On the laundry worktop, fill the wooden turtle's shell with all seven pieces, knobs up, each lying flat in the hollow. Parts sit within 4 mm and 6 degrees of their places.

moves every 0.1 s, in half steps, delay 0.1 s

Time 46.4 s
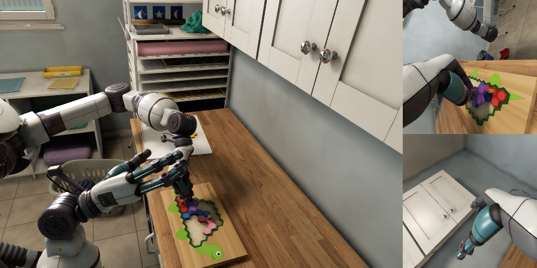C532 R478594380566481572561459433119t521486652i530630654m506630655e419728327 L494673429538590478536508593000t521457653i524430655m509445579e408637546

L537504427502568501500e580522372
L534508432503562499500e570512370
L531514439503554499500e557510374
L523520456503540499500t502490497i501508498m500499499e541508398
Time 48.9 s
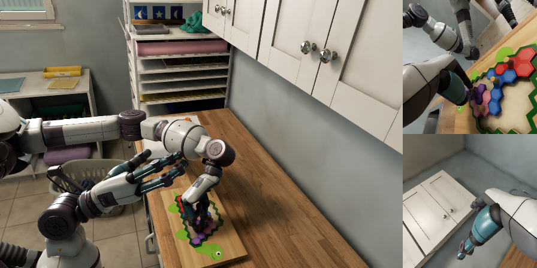C532 R478594379566481572561459433119t521486652i530630654m506630655e419728327 L504686408518590459581510558000t521457653i524429655m509444578e431650508

hold
L500502500t502495498i501506498
Lt500499500i500501500
Lt500501500i500499500
hold
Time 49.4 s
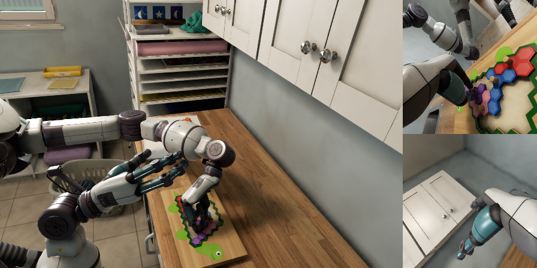C532 R478594379566481572561459433119t521486652i530630654m506630655e419728327 L504686408518590459581510558001t521458653i524428655m509444578e431650507

L500498500t500501500i500499500
L500496500i500499500
L500490500t500504500i499496500
L499484502t500506500i499492499m500500502
L500476504502498501500i499494499m500501509e499480502
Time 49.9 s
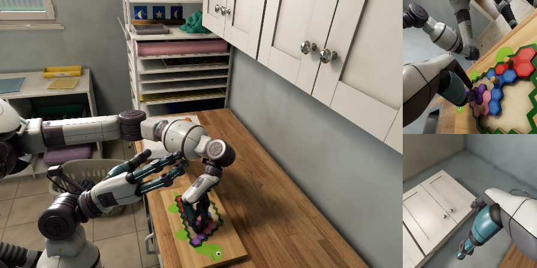C532 R478594379566481572561459433119t521486652i530630654m506630655e419728327 L504685408518590459581510558004t521460653i524426655m509444578e431650507

L500470513500494500500t501502500m500501507e495474515
L497466534500486500500i500499500m500501510
L492468560500476500500
L489472590498464499500m500500506e450488611
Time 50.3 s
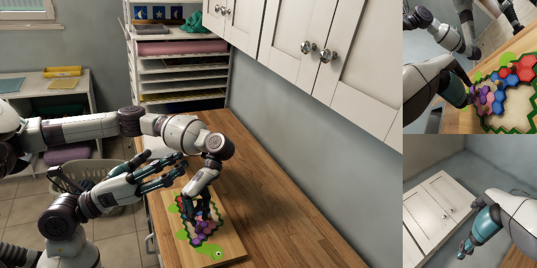C532 R478594379566481572561459433119t521486652i530630654m506630655e419728327 L503679411519590461578510561011t521464653i523420655m509446586e429646511

L487480611498454499500e432490631
L485490626498448499500e417494638
L485496630498446499500m500500501e406498635
L484500632498446499500e403494622
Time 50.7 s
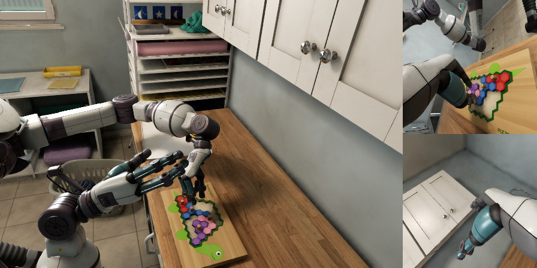C532 R478594380566481572561459433119t521486652i530630654m506630655e419728327 L502675433531590469556509583011t522464653i523420655m509446592e416644536

L484500632498446499500e397484611
L485498630501444498500
L485498630501444498500
L486500628500446500500e402482573
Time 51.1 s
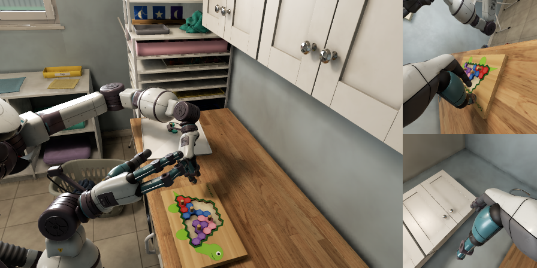C532 R478594379566481572561459433119t521486652i530630654m506630655e419728327 L499675461542589484519509598011t522464653i523420655m509446593e395641560

L488500629500446500500e401476564
L488500629501444498500e406476555
L488500629501444498500e412484547
L488500629501444498500e420488538
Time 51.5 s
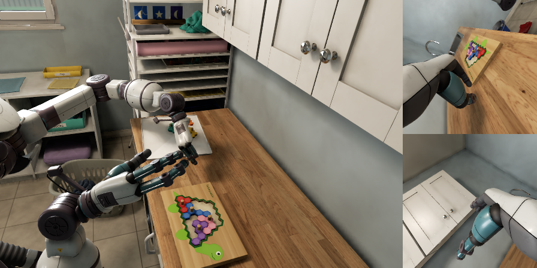C532 R478594379566481572561459433119t521486652i530630654m506630655e418728327 L497675489546589501479509597011t522464653i523420655m509446593e375637574

L490498628501444498500e428488530
L490500628503444499500e432494528
L492500629503444499500e441496521
L491500631503444499500e450496516
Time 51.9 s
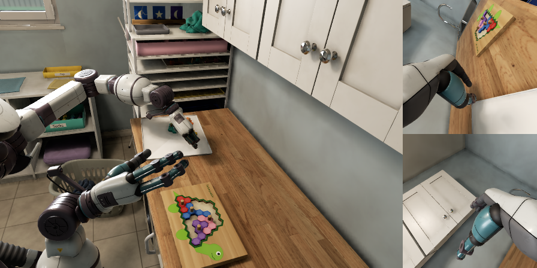C532 R478594379566481572561459433119t521486652i530630654m506630655e418728327 L494675517542589520442509581011t522464653i523420655m509446593e359635581

L491502631502444501500e458500514
L494496630503444499500e469502510
L493500632504444500500e477502507
L493500632504444502500e485498504
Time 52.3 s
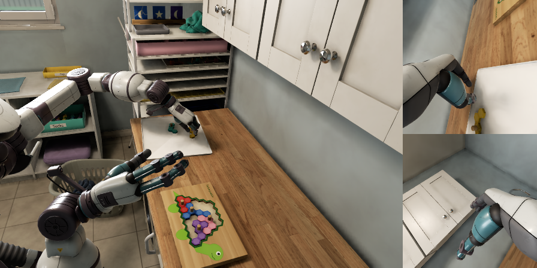C532 R478594379566481572561459433119t521486652i530630654m506630655e419728327 L492675545531589535415509552011t522464653i523420655m509446593e349635584

L493502632504444502500e495502502
L493506632504442502500e500500500
L494514630504444500500e510502498
L497518618504450500500e515502496
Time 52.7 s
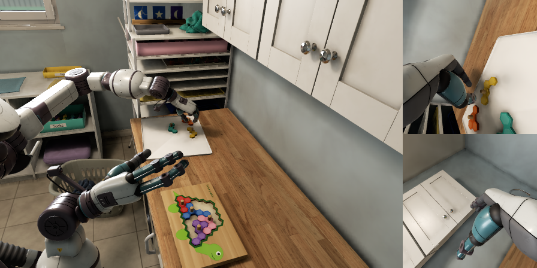C532 R478594379566481572561459433119t521486652i530630654m506630655e419728327 L490676572514588545401508515011t522464653i523420655m509446593e347636585

L497520600504456502500e518502495
L499520572502468501500e518500495
L500518547502480501500
L499514522504490502500
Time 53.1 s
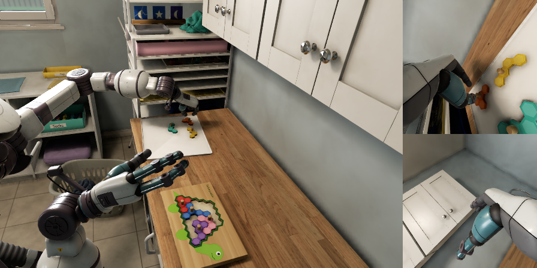C532 R478594380566481572561459433119t521486652i530630654m506630655e419728327 L488680594500588547402508484011t522464653i523420655m509446593e349636584

L499510506
hold
L503502499500500500500
hold
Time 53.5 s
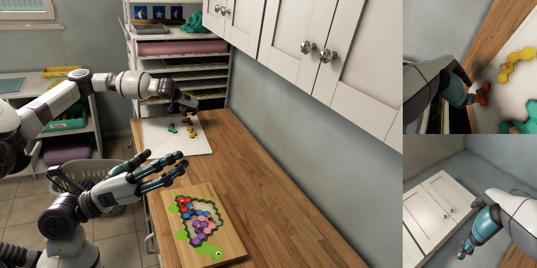C532 R478594379566481572561459433119t521486652i530630654m506630655e419728327 L488682597497587549402507480011t522464653i523420655m509446593e350636584

hold
L500506500
L501512503
L500520504
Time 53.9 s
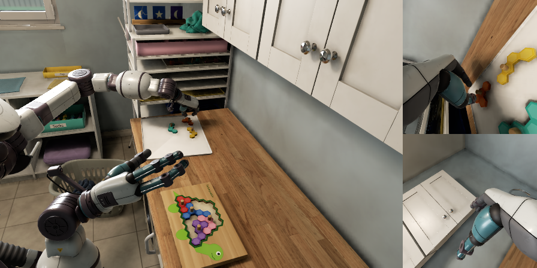C532 R478594379566481572561459433119t521486652i530630654m506630655e419728327 L488682597497587548402508480011t522464653i523420655m509446593e351637584

L501524503
L499524502
L500520500t500499500i500501500
L500512500t499495500i500504500
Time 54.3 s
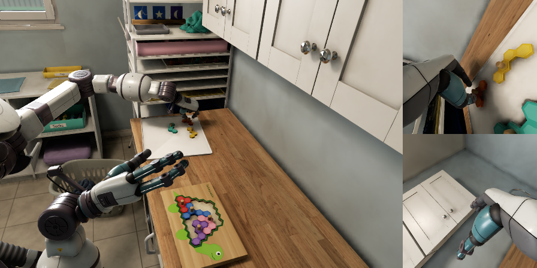C532 R478594379566481572561459433119t521486652i530630654m506630655e419728327 L488687597497587548402508480011t522464653i523420655m509446593e351638584

hold
Lt500496500i501504500
L500500500t500496500i500504500
Lt500496500i500504500
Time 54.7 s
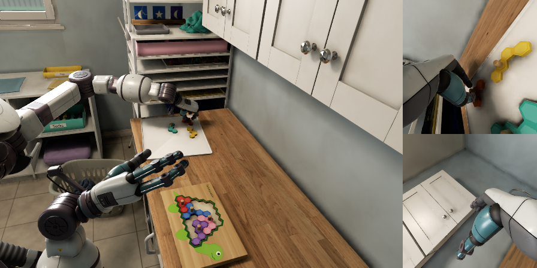C532 R478594379566481572561459433119t521486652i530630654m506630655e419728327 L488688597497587548402507480004t521459653i524424655m509446593e351639584

Lt500496500i500504500
Lt500501500i500501500
Lt501497499i501503499m500500499
L500500500t501493498i501507498m500500496
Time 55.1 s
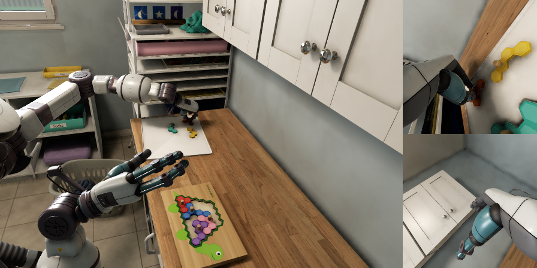C532 R478594379566481572561459433119t521486652i530630654m506630655e419728327 L488688597497587548402508480000t521457653i524426655m509446593e351639584

L500492500t501490497i501508497
L501482498m500500496
L501466489500498500500i501508497m500500496
L502458477500496500500m500500496
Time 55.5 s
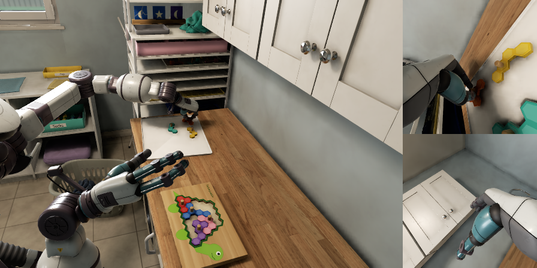C532 R478594379566481572561459433119t521486652i530630654m506630655e419728327 L488687597497587548402508480000t521456653i524427654m509446589e351638584

L507452448500492500500m500500496e525476490
L511456421500488500500m500500496e539466483
L516462390500482500500
L519476370501478503500m500500496
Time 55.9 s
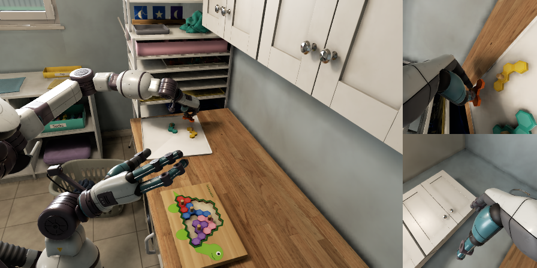C532 R478594380566481572561459433119t521486652i530630654m506630655e419728327 L489677588495588548404508475000t521455653i524427654m509446584e355634582

L522486360501476503500e588474458
L522496355502474501500e595468448
L520498355500474500500m500499498e599470440
L520500355499474502500e602478433
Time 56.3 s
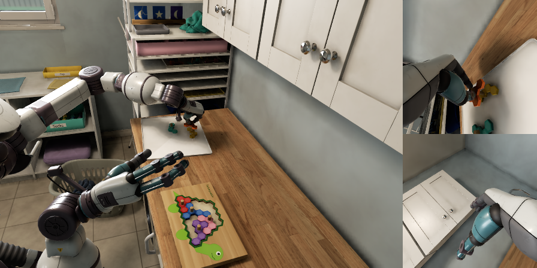C532 R478594379566481572561459433119t521486652i530630654m506630655e419728327 L493674560487587547409508459000t521455653i524427654m509446580e371628574

L520500355499474502500e605478423
L520504355501476503500e604484416
L522502355502476501500e604486405
L520502355501476503500e595458392
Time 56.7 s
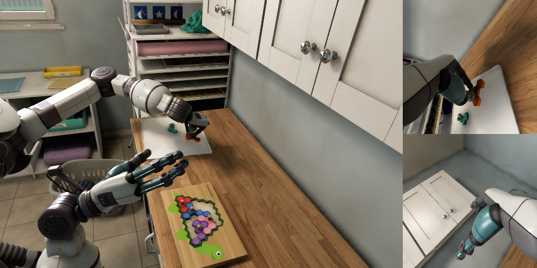C532 R478594380566481572561459433119t521486652i530630654m506630655e419728327 L496674530479587544418508444000t521455653i524427654m509445579e392624559

L520500355499476502500e587434377
L520496355500476500500e577422364
L519498356500476500500e571430354
L519498356500476500500e561442352
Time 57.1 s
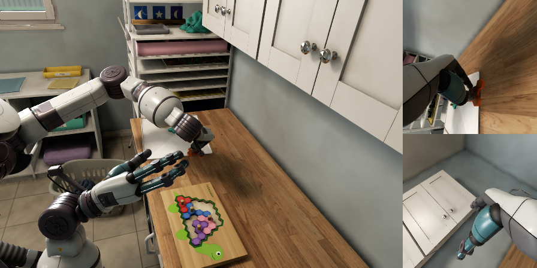C532 R478594379566481572561459433119t521486652i530630654m506630655e419728327 L500674500471587539429508430000t521455653i524427654m509445579e410613535

L518500358499476502500e558470353
L520500359500476500500e556498358
L520502359500476500500e550522365
L518504363500476500500e543522357
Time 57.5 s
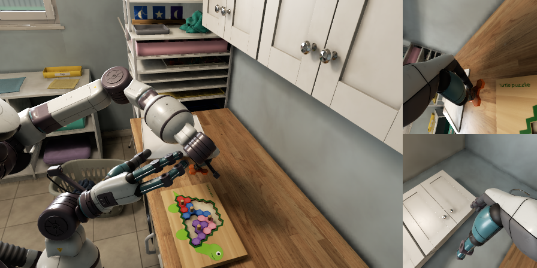C532 R478594379566481572561459433119t521486652i530630654m506630655e419728327 L504674470464587534443508418000t521455653i524427654m509445579e423606504

L515508374499478502500e528510356
L512514391500482500500e518508367
L508518422501488498500e508508402
L507524452500494500500e507516437
